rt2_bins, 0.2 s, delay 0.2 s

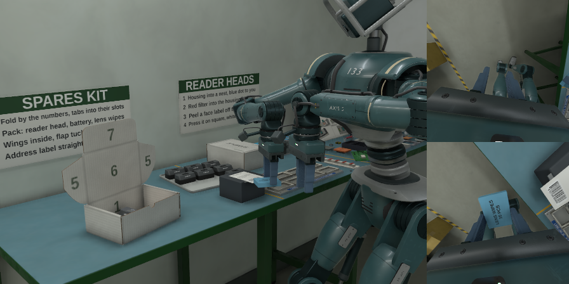R 338 -35 923, 1 0 -100, -4 -100 0, 53. L 340 223 981, 0 0 -100, 0 -100 0, 36. Base. Camera 809 1241 1346, -22 -95 -22, -97 23 -2

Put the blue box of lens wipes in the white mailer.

0 128 128 128 128 128 128 138 128 128 128 128 128 128 171 164 150 129
